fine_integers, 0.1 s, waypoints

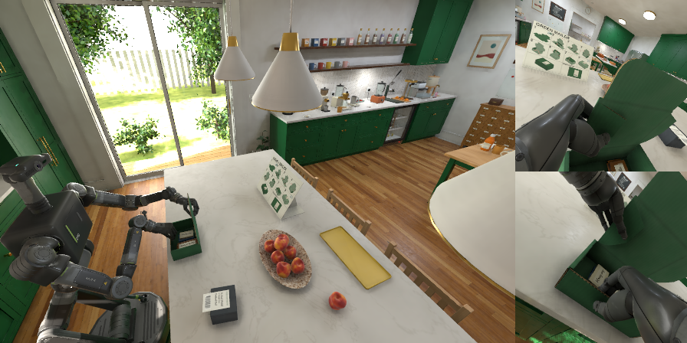R 444 17 52, 14 0 -99, 99 1 14, 0, tips 15 39 124, 21 52 125, 4 52 125, -13 52 122, -28 53 109. L 594 49 151, 9 -89 -46, -99 -5 -10, 4, tips 14 -32 124, 21 -51 125, 5 -51 125, -12 -52 120, -28 -52 109. Base. Camera 613 -997 1042, 30 80 -53, 93 -36 -1
44353,1711,5227,21344,21600,1504,0,1479,3930,12414,2148,5235,12457,385,5198,12547,-1297,5223,12212,-2791,5330,10921,59368,4923,15149,15709,-15892,10613,356,1423,-3232,12358,2062,-5076,12542,499,-5099,12510,-1247,-5221,12028,-2765,-5182,10917,0,0,0

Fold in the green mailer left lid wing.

44359,1717,5192,21574,21410,1505,0,1477,3824,12415,2141,5348,12467,372,5304,12556,-1288,5329,12218,-2801,5438,10930,59359,4909,14991,15870,-15819,10641,0,1430,-3121,12362,2283,-5070,12546,334,-5096,12506,-1247,-5321,12028,-2768,-5281,10916,13,-2,0
